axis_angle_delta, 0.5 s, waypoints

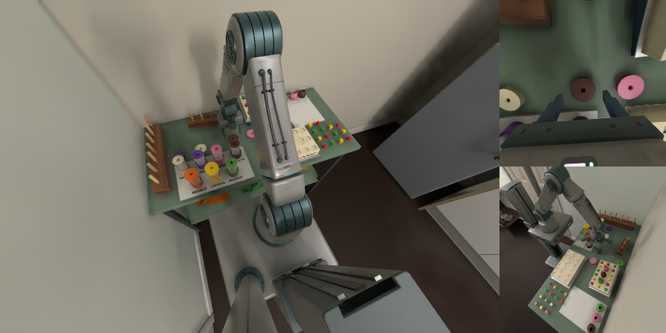R 549 14 54, 0 0 -100, -2 -100 0, 74. Base. Camera -15 127 733, 45 -17 -88, -35 -94 0

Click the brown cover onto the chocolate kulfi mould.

position: 0.0 0.0 -4.1; rotation: -0.03 0.90 0.45 0.1
base: 0.0 0.0 0.0
